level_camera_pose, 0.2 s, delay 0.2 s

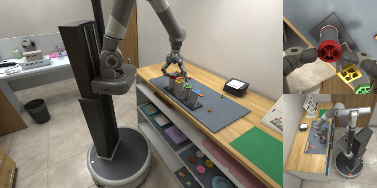R 216 485 901, 1 100 -1, 98 -1 -19, 39, tips 0 -33 158, 30 94 176, 0 29 160, -30 95 177. Base. Camera 605, -1 58 82, 100 2 0
R554621475501600499598499481039t500500500i500500500m500500500r500500500 B500500500

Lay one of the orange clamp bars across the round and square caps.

R554621475501600499598499481048t500496500i500522487m500505500r500524485
